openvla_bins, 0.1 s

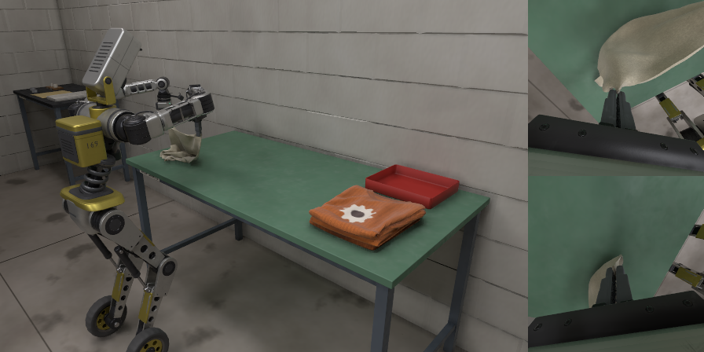R -321 -208 2009, 2 93 36, -29 35 -89, 4. L -506 -274 2133, 2 93 36, -1 36 -93, 2. Base. Camera 1506, -2 -93 -36

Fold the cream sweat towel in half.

130 118 122 132 133 129 0 129 119 124 132 137 130 0 128 128 128
